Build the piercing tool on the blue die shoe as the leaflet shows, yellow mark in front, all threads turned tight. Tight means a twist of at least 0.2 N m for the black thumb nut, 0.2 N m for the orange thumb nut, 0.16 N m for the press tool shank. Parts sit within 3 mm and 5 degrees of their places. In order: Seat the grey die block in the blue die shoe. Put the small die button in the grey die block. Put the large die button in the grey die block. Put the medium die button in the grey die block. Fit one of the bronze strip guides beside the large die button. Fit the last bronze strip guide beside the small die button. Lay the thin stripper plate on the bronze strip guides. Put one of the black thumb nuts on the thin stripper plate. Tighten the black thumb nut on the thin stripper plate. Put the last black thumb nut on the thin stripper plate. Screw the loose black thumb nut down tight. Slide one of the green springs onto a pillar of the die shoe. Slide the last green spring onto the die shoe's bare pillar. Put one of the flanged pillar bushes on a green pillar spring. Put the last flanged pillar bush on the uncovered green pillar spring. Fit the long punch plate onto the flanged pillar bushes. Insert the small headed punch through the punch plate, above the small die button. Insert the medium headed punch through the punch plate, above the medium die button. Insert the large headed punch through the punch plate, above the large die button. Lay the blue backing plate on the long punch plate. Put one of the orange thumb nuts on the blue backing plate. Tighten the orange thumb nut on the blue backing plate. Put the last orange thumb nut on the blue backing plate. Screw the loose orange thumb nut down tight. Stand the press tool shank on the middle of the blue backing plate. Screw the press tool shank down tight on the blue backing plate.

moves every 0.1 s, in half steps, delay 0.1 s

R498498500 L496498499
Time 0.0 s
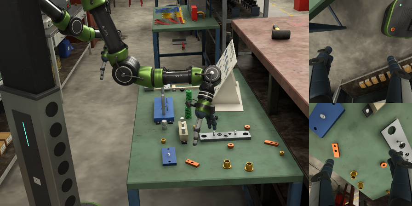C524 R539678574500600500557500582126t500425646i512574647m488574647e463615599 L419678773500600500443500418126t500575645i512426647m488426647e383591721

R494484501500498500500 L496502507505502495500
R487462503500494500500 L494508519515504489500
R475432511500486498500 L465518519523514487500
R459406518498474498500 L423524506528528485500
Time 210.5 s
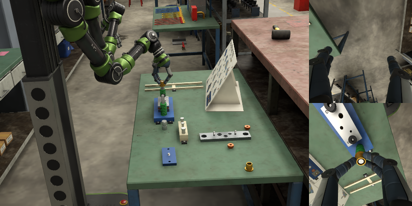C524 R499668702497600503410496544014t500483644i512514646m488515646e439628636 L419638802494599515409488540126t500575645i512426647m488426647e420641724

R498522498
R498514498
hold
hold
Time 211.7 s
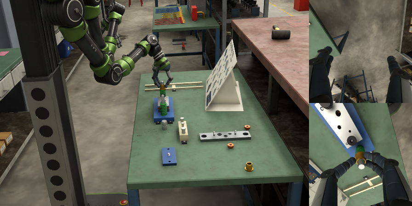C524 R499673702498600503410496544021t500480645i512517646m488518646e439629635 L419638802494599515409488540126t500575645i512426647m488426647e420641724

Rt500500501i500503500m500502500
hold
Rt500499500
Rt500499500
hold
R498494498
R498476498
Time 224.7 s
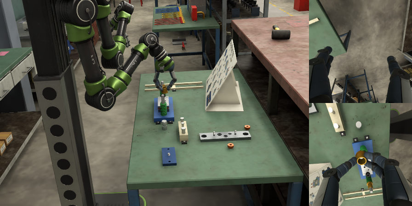C524 R501657654497600500400497508014t500485645i512517646m488515646e433643601 L432638803494599515409488540126t500575645i512426647m488426647e432641725

R492514510502494500500
R498504502502498500500
hold
hold
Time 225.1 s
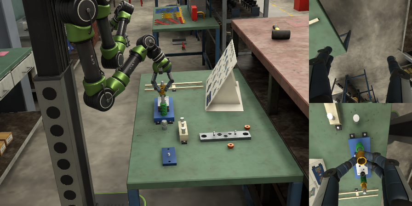C524 R499660657496600500400496501014t500485645i512517646m488515646e432643601 L432638802494599515409488540126t500575645i512426647m488426647e432641725

R498498498
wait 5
R498498496
hold
hold
hold
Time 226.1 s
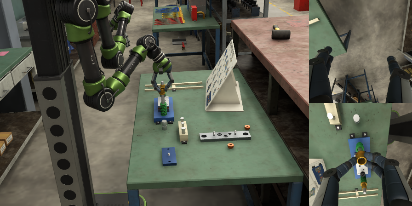C524 R499660657496600500400496501014t500485645i512517646m488515646e432643601 L432638803494599515409488540126t500575645i512426647m488426647e432641725

R498500498
hold
R500502496502500498500
R500504496
R500504496502500496500
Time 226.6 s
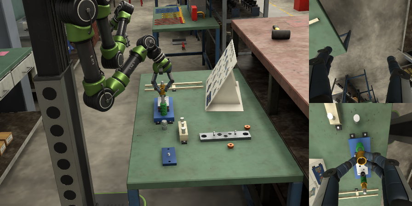C524 R499660657496600500400496501014t500485645i512517646m488515646e431643600 L432638803494599515409488540126t500575645i512426647m488426647e432641725

R498506496502500498500
R498508496
R498510496
R498510498
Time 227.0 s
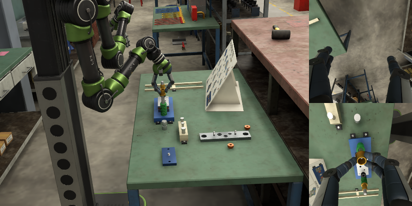C524 R499662657498600501400498501014t500485645i512517646m488515646e430644599 L432638802494599515409488540126t500575645i512426647m488426647e432641725

R498508498
hold
hold
hold
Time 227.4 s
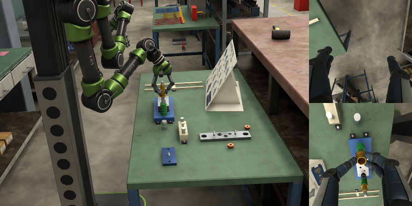C524 R499663657498600501400498501014t500485645i512517646m488515646e430644599 L432638803494599515409488540126t500575645i512426647m488426647e432641725

R498518498
R498536498
R498546498
R498540496
R498532496
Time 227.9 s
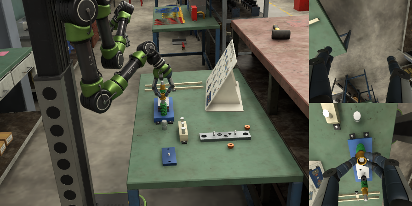C524 R499668657498600501400498501014t500485645i512517646m488515646e429644597 L432638803494599515409488540126t500575645i512426647m488426647e432641725

R498524496
hold
R498506496
hold
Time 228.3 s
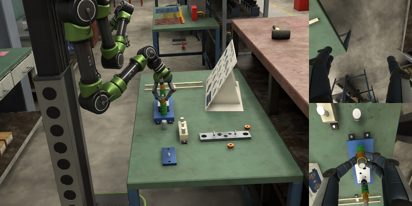C524 R499672657498600501400498501014t500485645i512517646m488515646e427644596 L432638803494599515409488540126t500575645i512426647m488426647e432641725

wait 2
Rt500505498i500495498m500495498
Rt500501500i500499500m500499500
Rt500499500i500501500m500501500
Rt500497500i500503500m500503500
Ri500503500
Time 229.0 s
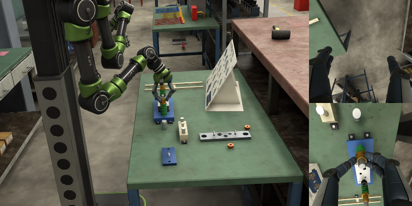C524 R499673657498600501400498501017t500483645i512518646m488516647e427644596 L432638803494599515409488540126t500575645i512426647m488426647e432641725

R498500498
Ri500499500m500501500
hold
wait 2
R498476498t500498500i500501500m500501500
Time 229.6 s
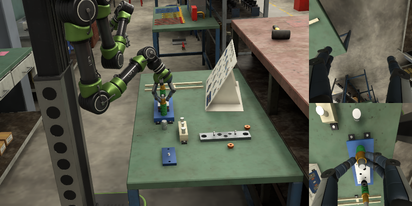C524 R499673657498600501400498501021t500481645i512519646m488519647e427644596 L432638803494599515409488540126t500575645i512426647m488426647e432641725

R498452498
R500430496
R506424490500506500500t500495500i500505500m500504500
R528430466500524500500t500487500i500513500m500513500
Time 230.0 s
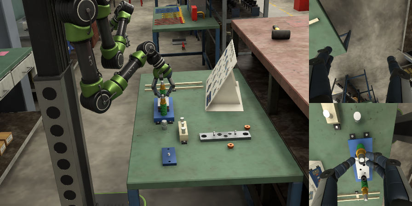C524 R499665656498600502400498501024t500479645i512520646m488520647e429644597 L432638802494599515409488540126t500575645i512426647m488426647e432641725

R555446439498544500500t500480500i500520500m500520500
R581478419498560500500t500481500i500520500m500520500
R597508411498570500500
R607534409496574500500t500494500
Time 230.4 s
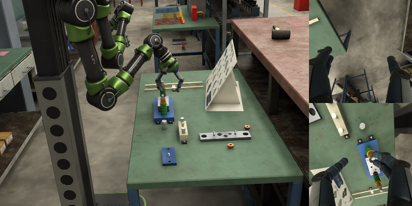C524 R509658647498600502404498527064t500459645i512540646m488540647e434643601 L432638803494599515409488540126t500575645i512426647m488426647e432641725

R611548411496578500500
R613556413496578498500
R613560413496576498500
R613562411498576498500
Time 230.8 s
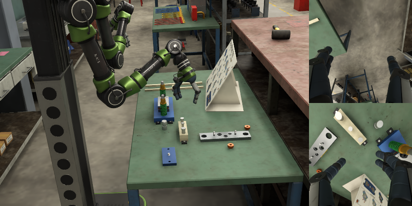C524 R529666632498600501425498566072t500455645i512544646m488544647e444641604 L432638803494599515409488540126t500575645i512426647m488426647e432641725

R613564411498574498500
R611564409498576498500
R609562407496574496500
R601558407496572496500
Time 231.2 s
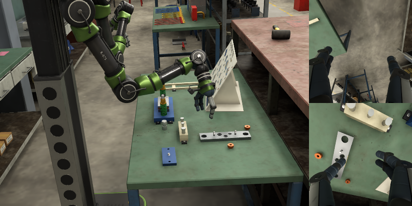C524 R546675619498600501456498590072t500455645i512544646m488544647e459636605 L432638803494599515409488540126t500575645i512426647m488426647e432641725

R589556411498568498500
R565550429498552498500
R539542452500534498500
R518528474500518498500 L496498498
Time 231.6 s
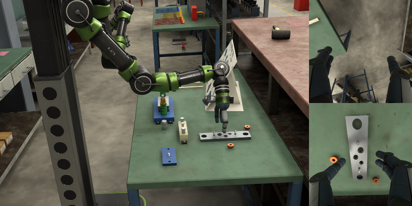C524 R563686603499600500497500600072t500455645i512544646m488544647e477627604 L432638802494599515409488540126t500575645i512426647m488426647e432641725

hold
hold
hold
hold
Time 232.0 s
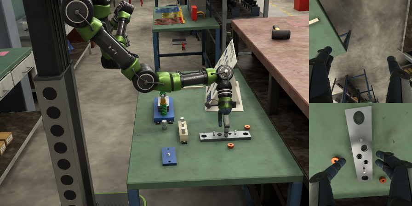C524 R564689601500600500502500600072t500455645i512544646m488544647e480625603 L432638803494599515409488540126t500575645i512426647m488426647e432641725

hold
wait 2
R500508502
R502520508502498500500
R502532508
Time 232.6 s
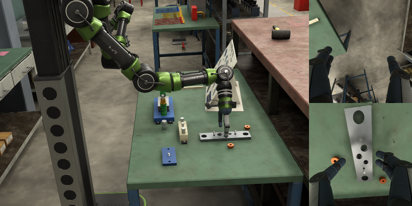C524 R565690602500600500502500600072t500455645i512544646m488544647e480625603 L432638803494599515409488540126t500575645i512426647m488426647e432641725

R500538504504498500500
R498536500
R498530498
R498518498
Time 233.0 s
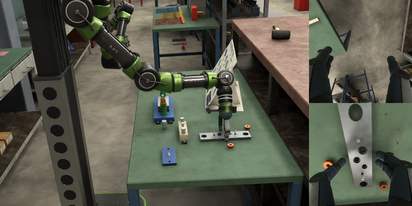C524 R565696603499600502501498600072t500455645i512544646m488544647e482624603 L432638803494599515409488540126t500575645i512426647m488426647e432641725

hold
hold
hold
hold
Rt500505500i500495500m500495500
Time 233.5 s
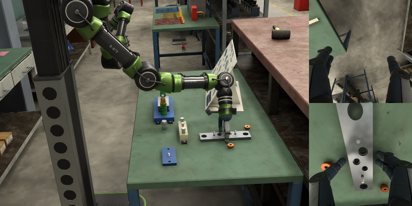C524 R565697603500600502501498600072t500455645i512544646m488544647e482623603 L432638803494599515409488540126t500575645i512426647m488426647e432641725

hold
Rt500505500i500495500m500495500
Rt500505500i500495500m500495500
Rt500505500i500495500m500495500
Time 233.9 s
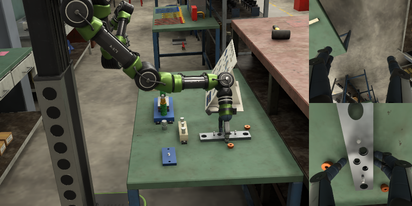C524 R565697603500600502501498600065t500458645i512540646m488539647e482623603 L432638802494599515409488540126t500575645i512426647m488426647e432641725

Rt500505500i500495500m500495500
Rt500505501i500495501m500499500
Rt500505501i500501501
Rt500505500i500501500m500501500
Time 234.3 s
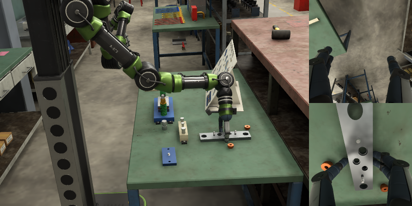C524 R565697603500600502501498600058t500461645i512536647m488536647e482623604 L432638803494599515409488540126t500575645i512426647m488426647e432641725

Rt500505500
Rt500505500
Rt500505500
Rt500505500
Rt500501500i500499500m500499500
Rt500511498i500491499m500491499
Rt500521494i500483497m500483497
Rt500528491i500478495m500478495
R496502500
Rt500527491i500478495m500478495
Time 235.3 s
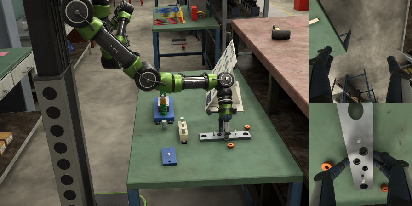C524 R565697603500600502501498600050t500468645i512535646m488535647e482623603 L432638802494599515409488540126t500575645i512426647m488426647e432641725

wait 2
R496496500
R496492500
R496488500
R498484500
R498478500
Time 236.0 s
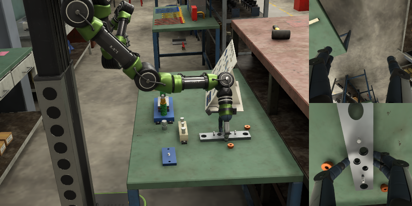C524 R565697603499600502501498600050t500468645i512535646m488535647e482624603 L432638802494599515409488540126t500575645i512426647m488426647e432641725

R498472500
R498464502
R494456504500496498500
R490436514500490498500
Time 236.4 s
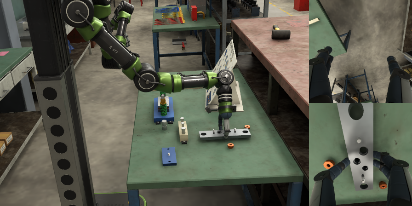C524 R565694603499600502501498600050t500468645i512535647m488535647e481624603 L432638802494599515409488540126t500575645i512426647m488426647e432641725

R484428526500484500500
R475426542500476500500
R467432554500468500500
R461438560500464500500
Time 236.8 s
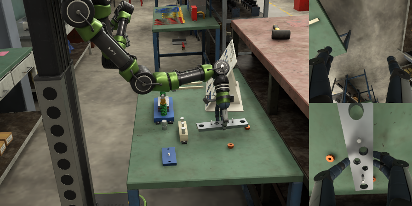C524 R563685607500600502493498600050t500468645i512535647m488535647e477627604 L432638802494599515409488540126t500575645i512426647m488426647e432641725

R459446562500462500500
R457452563500462500500
R457458563500460500500
R457464561500460500500
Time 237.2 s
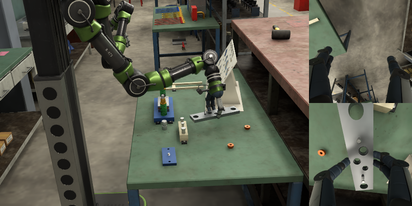C524 R555676619499600502468498595050t500468645i512535647m488535647e470631607 L432638803494599515409488540126t500575645i512426647m488426647e432641725

R457466561500460500500
R455470561500460500500
R455472561500460500500
R455474559502462500500
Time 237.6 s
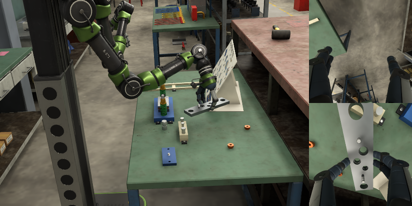C524 R549672629499600501449499586050t500468645i512535647m488535647e463634609 L432638803494599515409488540126t500575645i512426647m488426647e432641725

R455474559502462500500
R455476559500460500500
R457476561500460500500
R457478561500460500500
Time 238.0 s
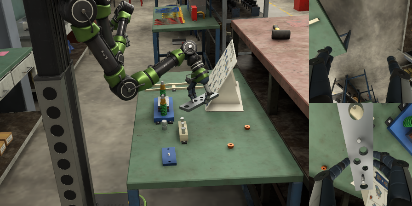C524 R542669639499600501431499572050t500468645i512535647m488535647e457636611 L432638803494599515409488540126t500575645i512426647m488426647e432641725

R457476563502460500500
R457476563502460500500
R457476563500462500500
R457476565500462500500
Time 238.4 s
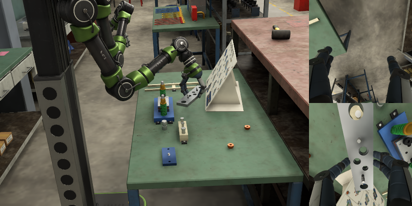C524 R534666651499600500414499551050t500468645i512535647m488535647e453637612 L432638803494599515409488540126t500575645i512426647m488426647e432641725

R457476567500462500500
R455474569502460500500
R455474571502460500500
R455472569502462500500
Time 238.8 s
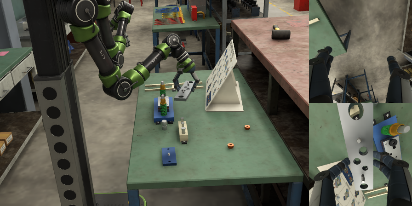C524 R528664662499600500406499533050t500468645i512535647m488535647e450638615 L432638803494599515409488540126t500575645i512426647m488426647e432641725

R457474565500464502500
R461476556500468502500
R467480548500474500500
R472486538502480500500
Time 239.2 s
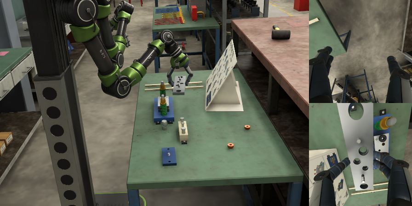C524 R520660674498600499400498509050t500468645i512535647m488535647e449637618 L432638803494599515409488540126t500575645i512426647m488426647e432641725

R478490526502486500500
R486492514
R492492504500496500500
hold
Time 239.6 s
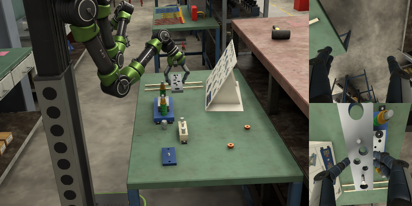C524 R517660679498600500400498502050t500468645i512535647m488535647e448637619 L432638803494599515409488540126t500575645i512426647m488426647e432641725

hold
hold
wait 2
R480492498
R464494500
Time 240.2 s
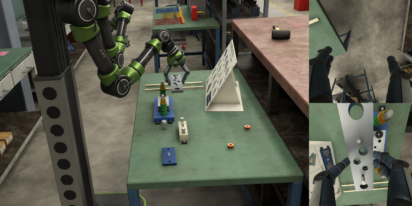C524 R517660679498600499400498501050t500468645i512535647m488535647e448637619 L432638803494599515409488540126t500575645i512426647m488426647e432641725

R444496501
R434496501
R430494501
R432496501
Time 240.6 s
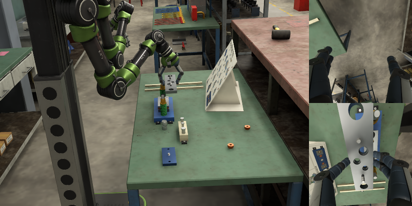C524 R508661680499600500400499501050t500468645i512535647m488535647e444639617 L432638803494599515409488540126t500575645i512426647m488426647e432641725

R446500501500500502500
R462504498
R480504498
R490498498
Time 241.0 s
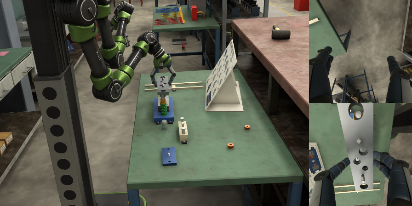C524 R500662680498600499400498501050t500468645i512535647m488535647e439640615 L432638803494599515409488540126t500575645i512426647m488426647e432641725

Rt500526492i500477494m500477494
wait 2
R498494498
R498500500500500498500
R498504498
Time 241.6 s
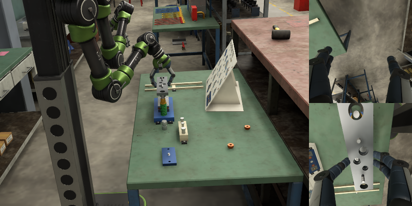C524 R499663680498600499400498501050t500468645i512535647m488535647e439640614 L432638803494599515409488540126t500575645i512426647m488426647e432641725

R496506498
R496506498
R498504498
R498504498
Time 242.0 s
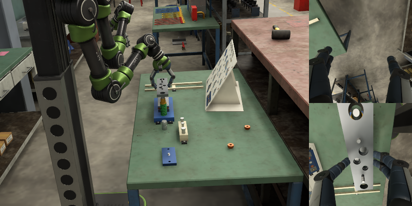C524 R499665680498600499400498501050t500468645i512535647m488535647e438641613 L432638803494599515409488540126t500575645i512426647m488426647e432641725

R498504498
R498506498
R498506498
R498506498
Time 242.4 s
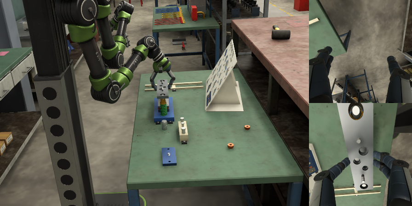C524 R499667680498600499400498501050t500468645i512535647m488535647e438641613 L432638803494599515409488540126t500575645i512426647m488426647e432641725

R498506498
R496506498
R496506498
R496504498
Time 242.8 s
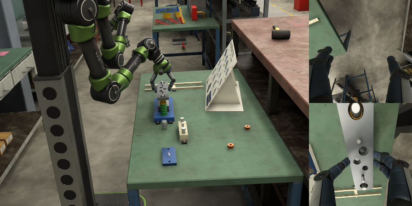C524 R499670680498600499400498501050t500468645i512535647m488535647e437641612 L432638803494599515409488540126t500575645i512426647m488426647e432641725

R498504498
R498504498
R498506498
R498506498
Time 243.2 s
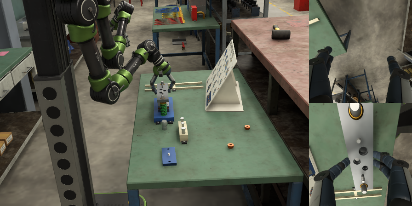C524 R499672680498600499400498501050t500468645i512535647m488535647e437641611 L432638803494599515409488540126t500575645i512426647m488426647e432641725

R498504498
R498502498
hold
hold
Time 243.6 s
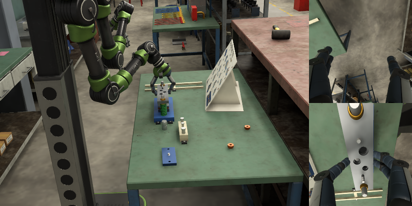C524 R499674680499600499400499501050t500468645i512535647m488535647e436641611 L432638803494599515409488540126t500575645i512426647m488426647e432641725

hold
R498492498
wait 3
R498492498
hold
hold
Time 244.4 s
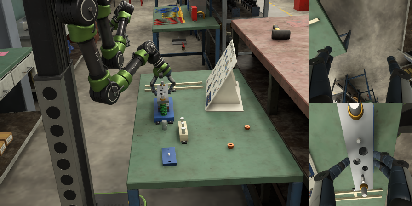C524 R499674680498600499400498501050t500468645i512535646m488535647e436641611 L432638803494599515409488540126t500575645i512426647m488426647e432641725

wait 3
R498492498
hold
R498498498t500521495i500481496m500481496
Rt500508499i500493499m500493499
Rt500499500i500501500m500501500
Rt500498500i500502500m500502500
Rt500497500i500503500m500503500
Rt500497500i500504500m500504500
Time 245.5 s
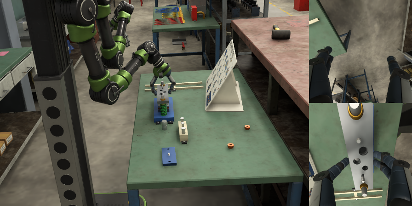C524 R499674680499600499400499501055t500465645i512537647m488537647e436641611 L432638802494599515409488540126t500575645i512426647m488426647e432641725

Rt500494500i500505500m500505500
Ri500502500m500502500
hold
hold
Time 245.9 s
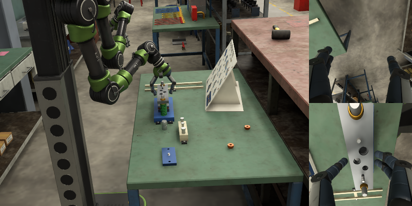C524 R499674680498600499400498501065t500459645i512541647m488541647e437641611 L432638803494599515409488540126t500575645i512426647m488426647e432641725

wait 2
Rt500498501i500501500m500501500
Rt500490503i500508502m500508502
Rt500480503i500519502m500519502
Rt500474500i500528500m500528500
Rt500477498i500520499m500520499
